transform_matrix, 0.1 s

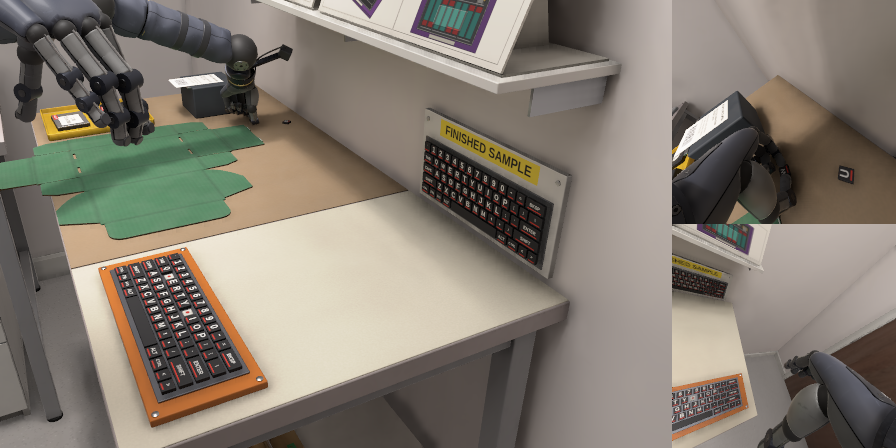R 516 34 313, 0 0 -100, 100 0 0, 96, tips 15 -12 123, 21 106 124, 4 106 125, -13 107 122, -28 104 102. L 246 889 -4, 10 9 -99, 64 -77 0, 4, tips 17 -32 107, 18 -59 108, 6 -43 74, -10 -40 66, -22 -39 59. Base. Camera 891 -382 485, -29 83 -47, 95 32 0
right matrix: 0.000 1.000 0.000 0.516 1.000 0.000 0.000 0.034 0.000 0.000 -1.000 0.313; gripper: 0.096; thumb: 0.015 -0.012 0.123; index: 0.021 0.106 0.124; middle: 0.004 0.106 0.125; ring: -0.013 0.107 0.122; little: -0.028 0.104 0.102
left matrix: 0.761 0.641 0.103 0.246 0.635 -0.768 0.088 0.889 0.135 -0.002 -0.991 -0.004; gripper: 0.004; thumb: 0.017 -0.032 0.107; index: 0.018 -0.059 0.108; middle: 0.006 -0.043 0.074; ring: -0.010 -0.040 0.066; little: -0.022 -0.039 0.059
base: 0.000 0.000 0.000

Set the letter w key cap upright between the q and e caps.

right matrix: -0.001 1.000 0.000 0.517 1.000 0.001 0.000 0.035 0.000 0.000 -1.000 0.313
left matrix: 0.762 0.640 0.103 0.246 0.634 -0.769 0.087 0.888 0.135 0.000 -0.991 0.003; gripper: 0.002; thumb: 0.018 -0.034 0.105; index: 0.019 -0.056 0.106; middle: 0.006 -0.043 0.072; ring: -0.010 -0.041 0.064; little: -0.022 -0.039 0.058
